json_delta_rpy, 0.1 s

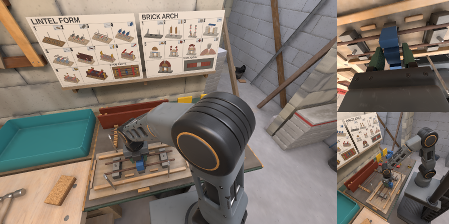R 343 215 107, 0 -1 -100, 2 -100 1, 44. Base. Head -12 44. Camera 21 150 677, 70 -15 -69, -21 -98 0

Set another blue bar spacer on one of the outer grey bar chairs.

{"arm": {"position": {"x": 0.0, "y": -1.2, "z": 12.9}, "rotation": {"roll": 0.0, "pitch": 0.0, "yaw": -2.0}}}
